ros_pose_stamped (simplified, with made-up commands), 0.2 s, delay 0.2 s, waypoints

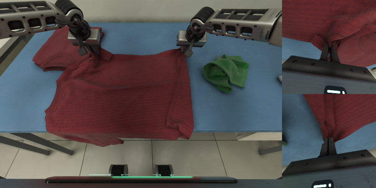R 648 -214 856, 45 -4 -89, 9 100 0, 3. L 604 214 878, 35 -2 -94, 6 100 0, 8. Base. Head 0 56. Camera 111 0 1259, 56 0 -83, 0 -100 0
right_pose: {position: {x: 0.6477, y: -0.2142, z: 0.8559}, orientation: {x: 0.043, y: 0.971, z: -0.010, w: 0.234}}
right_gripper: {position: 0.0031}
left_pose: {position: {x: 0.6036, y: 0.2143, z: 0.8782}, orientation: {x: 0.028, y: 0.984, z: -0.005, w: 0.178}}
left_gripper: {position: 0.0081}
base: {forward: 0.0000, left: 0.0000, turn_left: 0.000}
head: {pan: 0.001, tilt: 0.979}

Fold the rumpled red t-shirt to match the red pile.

right_pose: {position: {x: 0.6542, y: -0.2338, z: 0.8686}, orientation: {x: 0.041, y: 0.971, z: -0.009, w: 0.236}}
right_gripper: {position: 0.0060}
left_pose: {position: {x: 0.6303, y: 0.2058, z: 0.9306}, orientation: {x: 0.015, y: 0.975, z: -0.001, w: 0.221}}
left_gripper: {position: 0.0060}
